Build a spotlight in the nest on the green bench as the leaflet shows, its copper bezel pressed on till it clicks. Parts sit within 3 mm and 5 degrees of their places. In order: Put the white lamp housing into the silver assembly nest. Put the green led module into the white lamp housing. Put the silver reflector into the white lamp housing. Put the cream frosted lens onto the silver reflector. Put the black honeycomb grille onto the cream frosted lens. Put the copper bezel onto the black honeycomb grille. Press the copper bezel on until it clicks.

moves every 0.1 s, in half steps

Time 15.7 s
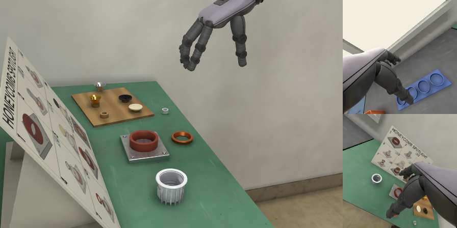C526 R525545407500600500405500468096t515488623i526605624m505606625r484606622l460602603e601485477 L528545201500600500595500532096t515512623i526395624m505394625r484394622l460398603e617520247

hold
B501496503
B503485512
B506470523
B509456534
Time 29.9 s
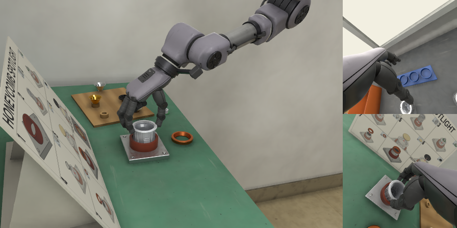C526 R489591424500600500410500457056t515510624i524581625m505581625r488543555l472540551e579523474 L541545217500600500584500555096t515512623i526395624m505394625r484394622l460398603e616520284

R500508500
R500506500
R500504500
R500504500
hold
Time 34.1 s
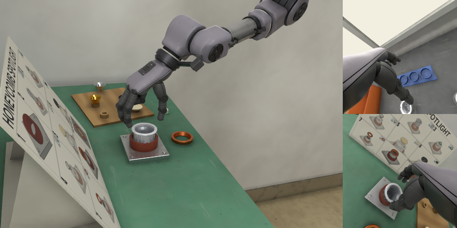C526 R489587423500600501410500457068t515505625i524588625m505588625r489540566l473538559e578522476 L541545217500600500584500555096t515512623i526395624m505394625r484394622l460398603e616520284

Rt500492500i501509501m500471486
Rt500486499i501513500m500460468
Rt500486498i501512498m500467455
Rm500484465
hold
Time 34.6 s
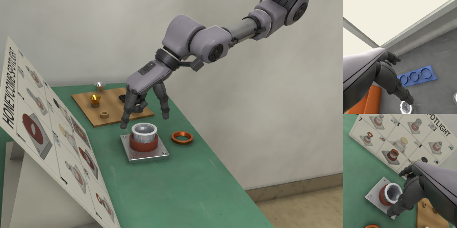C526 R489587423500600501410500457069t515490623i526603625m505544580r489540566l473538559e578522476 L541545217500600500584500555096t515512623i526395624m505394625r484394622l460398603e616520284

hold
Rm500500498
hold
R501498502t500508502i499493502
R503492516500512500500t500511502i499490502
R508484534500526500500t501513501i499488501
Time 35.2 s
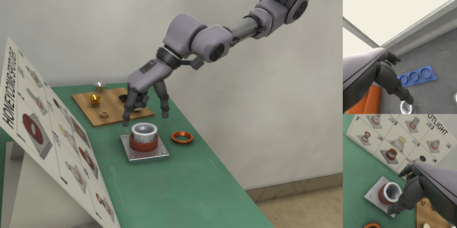C526 R489586425500600500408500462058t515497624i525596626m505543574r489540566l473538559e578521478 L541545217500600500584500555096t515512623i526395624m505394625r484394622l460398603e616520284

R513484558500532500500t501512496i499489497
R517486581500534500500t500511492i499490493
R521492599500534500500t500510487i499491489
R523498607500534500500t500509487i500491487
R526508608500534500500t500509492i499491491
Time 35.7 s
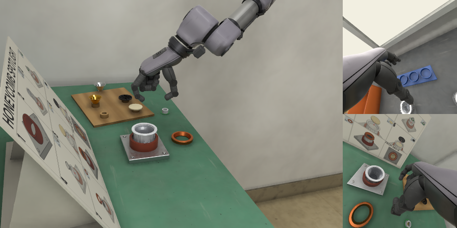C526 R494583448500600500400501490031t516515610i524578612m505543574r489540566l473538559e577504496 L541545217500600500584500555096t515512623i526395624m505394625r484394622l460398603e616520284

R525518606500534500500t500510496i499491495
R524534604500534500500t500509499i499490499
R521546599500536500500t500503499i500497499
R521550583500536500500t500499500
R517548567501534502500t500501500i500498500
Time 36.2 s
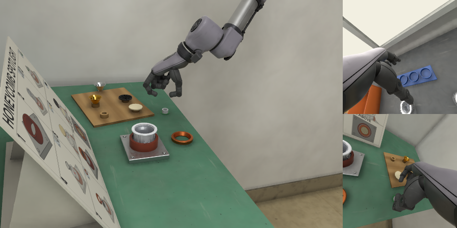C526 R500593472501600500402501521020t515522608i523571609m505543574r489540566l473538559e575493503 L541545217500600500584500555096t515512623i526395624m505394625r484394622l460398603e616520284

R512538548501528502500
R507528532500520500500t500501500i500499500
R502514517500510500500t500504499i500496499m500500498r500500499l500500499
R502506508t499500500i500499500m500500501r500500501l500500501
Rt500501500i500497500m500500499r500499500l500500499
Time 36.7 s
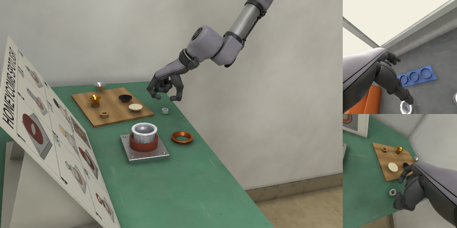C526 R501598478500600500405500532014t515525608i523566609m505543574r489540566l473538559e578497501 L541545217500600500584500555096t515512623i526395624m505394625r484394622l460398603e616520284

Ri500501501m500500501r500500501l500500501
R500500500
hold
Ri500501500
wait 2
R500516500
R500532500
R499538498500502500500
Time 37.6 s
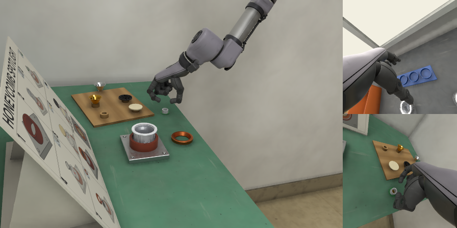C526 R501601478500600500405500532015t515525608i523568610m505543574r489540566l473538560e580500498 L541545217500600500584500555096t515512623i526395624m505394625r484394622l460398603e616520284

R499534498
R500524500
R500516500
hold
hold
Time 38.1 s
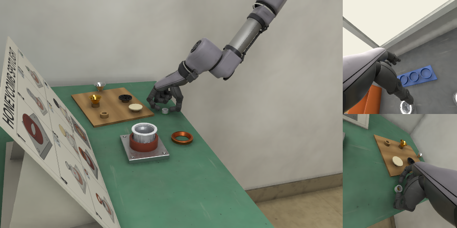C526 R501607478500600500406500533015t515525608i523568610m505543574r489540566l473538560e581505494 L541545217500600500584500555096t515512623i526395624m505394625r484394622l460398603e616520284

hold
Rt500503500i500496500
Rt500505500i500495500
Ri500495500
Ri500495500
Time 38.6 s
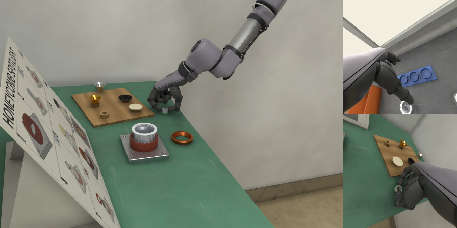C526 R501607478500600500406500533008t516530608i522562610m505543574r489540566l473538560e581505494 L541545217500600500584500555096t515512623i526395624m505394625r484394622l460398603e616520284

Ri500496500
Rt500501500
Rt500498500
Rt500501499i500497498m500500499r500500498l500500499
Rm500500497r500500497l500500497
Rt501503500i500497499r500500497
Rm500500497r500500497
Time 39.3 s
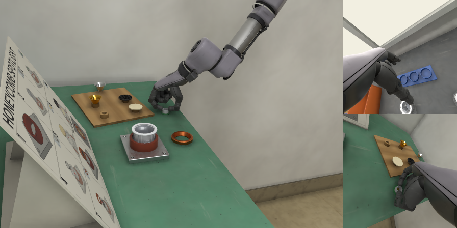C526 R501607478500600500406500533006t515530608i522559609m505543572r489540564l473538557e581505494 L541545217500600500584500555096t515512623i526395624m505394625r484394622l460398603e616520284

Rm500500497l500501498
Rt500502499r500501498
hold
R500500500
R501498502
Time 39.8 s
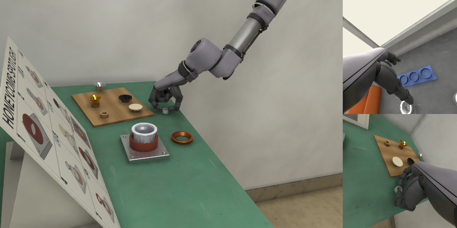C526 R501607478500600500406500533006t515530608i522558610m505544569r488541561l473539555e581505494 L541545217500600500584500555096t515512623i526395624m505394625r484394622l460398603e616520284

R501496502
R500492500
R499488498t501503499i500497499m500500499
R499484494
R496480482
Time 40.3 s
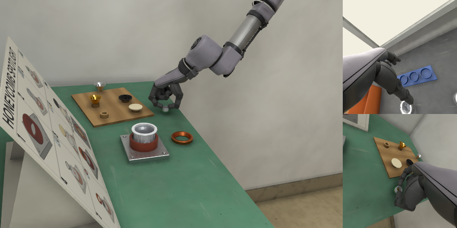C526 R501604478500600500406500533006t515530608i522558610m505544568r488541561l473539555e581503495 L541545217500600500584500555096t515512623i526395624m505394625r484394622l460398603e616520284

R491470464t501504499r500500499l500500499
R487456446
R484446430i500496498
R479442417
R478448404
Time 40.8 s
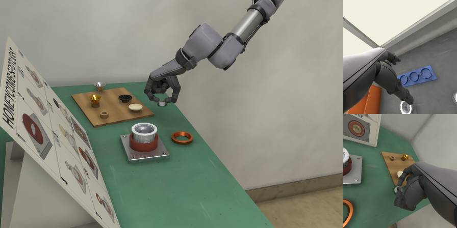C526 R497593463500600500406500533006t515530608i522558610m505543568r488541560l473539554e581505494 L541545217500600500584500555096t515512623i526395624m505394625r484394622l460398603e616520284

R476460396
R475476394
R474488388
R475502394
R480512409
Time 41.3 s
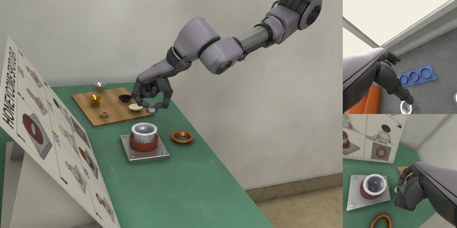C526 R491587436500600500406500533006t515530608i522558610m505543568r488541560l473539554e585525468 L541545217500600500584500555096t515512623i526395624m505394625r484394622l460398603e616520284

R484514430
R489516450
R492514470
hold
R499502498
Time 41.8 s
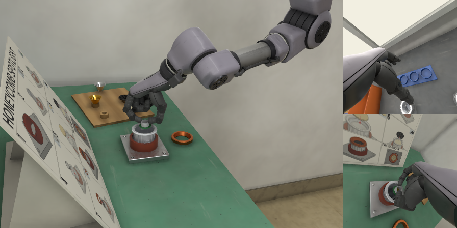C526 R489590425500600500406500533006t515530608i522558610m505543568r488541560l473539554e585532453 L541545217500600500584500555096t515512623i526395624m505394625r484394622l460398603e616520284

hold
hold
R500510500495500503500
R498518501491500504500
R499522503491500504500
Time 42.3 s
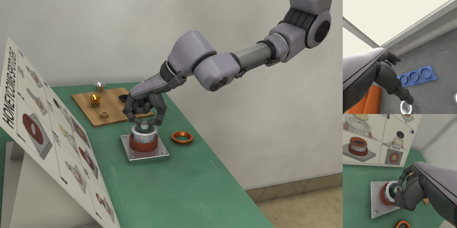C526 R488592424499600497406500533006t515530608i522558610m505543568r488541560l473539554e585532454 L541545217500600500584500555096t515512623i526395624m505394625r484394622l460398603e616520284

R499520503491500504500
R499514503
R499508503
hold
hold
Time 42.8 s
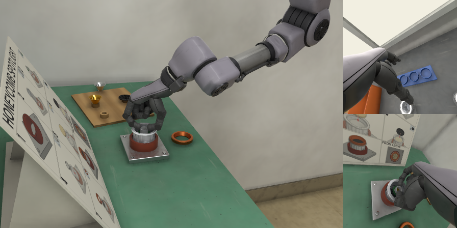C526 R488595425497600493406499533006t515530608i522558610m505543568r488541560l473539554e585531455 L541545217500600500584500555096t515512623i526395624m505394625r484394622l460398603e616520284

hold
Rt500502499i500498499
Rt499500500i500499500
Rt500499500i500501500
hold
Rt500498500i500502500
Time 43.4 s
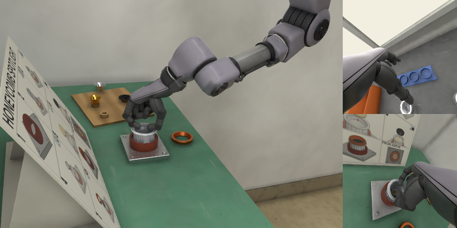C526 R488595425497600493406499533007t515529608i522559610m505543568r488541560l473539554e585531455 L541545217500600500584500555096t515512623i526395624m505394625r484394622l460398603e616520284

Rt500498500i500503500
Rt500496500i500504500
Ri500504500
Rt500496501
Ri500502501
Rt500502501m500500506r500499506l500499505
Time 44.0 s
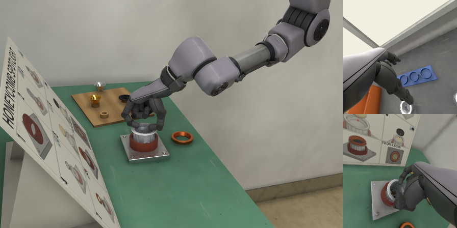C526 R488595425497600493406499533012t515526608i522562609m505543568r488541560l473539554e585531455 L541545217500600500584500555096t515512623i526395624m505394625r484394622l460398603e616520284

Rt500502500i500499500r500499505
Rt501503499i500498499m500500502r500500502l500500502
Rm500500497r500500497l500500498
R500496500t500502499
R499488498t500501500m500500497r500500498l500500498
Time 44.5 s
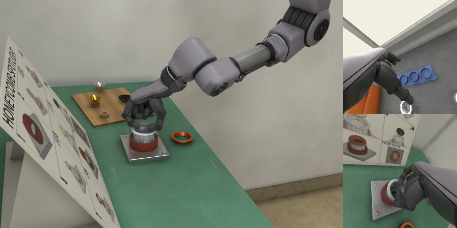C526 R488595425497600493406499533008t516529607i522561609m505543570r489540562l473538557e585531455 L541545217500600500584500555096t515512623i526395624m505394625r484394622l460398603e616520284

R500478500t499500501i500503501m500500504r500500504l500500503
R500470500
R500468500t500500501
R500472500
R502480499
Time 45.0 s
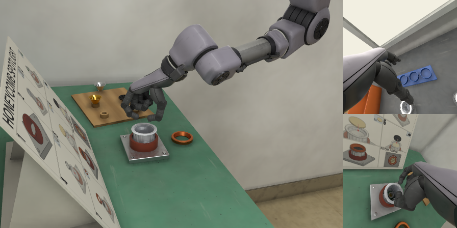C526 R488588425497600493406499533009t515529608i522563610m505543574r489540566l473538560e586530457 L541545217500600500584500555096t515512623i526395624m505394625r484394622l460398603e616520284

hold
R500498500
hold
hold
R491500518500504500500t500497500i500503500
